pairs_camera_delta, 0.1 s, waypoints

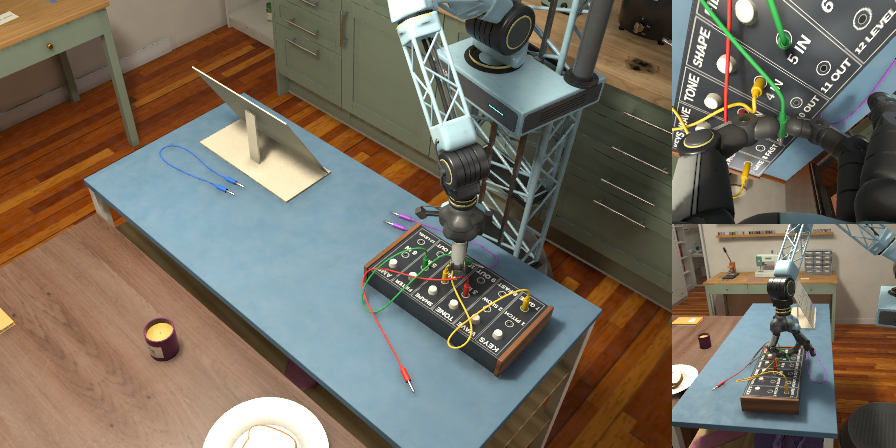R 290 79 1642, 11 72 69, 25 -69 68, 5, tips 0 -17 158, 30 103 173, 0 11 160, -30 101 173. Base. Camera 1325, 0 -71 -70

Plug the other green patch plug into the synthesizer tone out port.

position x=+5 y=-14 z=-14 rotation rx=+3.5 ry=-10.7 rz=+9.7 grip=-5 thumb thumb_x=+0 thumb_y=+13 thumb_z=-7 index index_x=+0 index_y=-4 index_z=+2 middle middle_x=+0 middle_y=-19 middle_z=-12 ring ring_x=+0 ring_y=-1 ring_z=+1 | base forward=+0 left=+0 turn_left=+0.0
